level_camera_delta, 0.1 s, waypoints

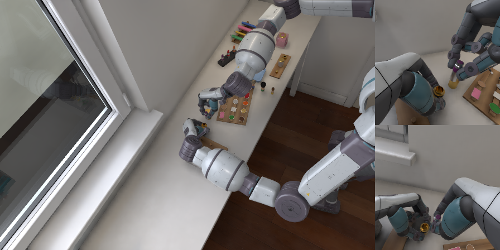R -79 1170 770, -22 94 -24, -76 -1 65, 3, tips 22 39 153, 24 70 155, 9 56 79. L -101 1256 745, 50 75 44, 66 -1 -75, 10, tips 22 -36 153, 24 -78 155, 9 -55 79. Base. Camera 1275, -12 85 52, 99 14 0

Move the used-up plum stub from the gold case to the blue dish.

R525472525500500500497t503516496i503484494m500500500 L500501500500501500490t502483495i503518494m500500500 B500500500
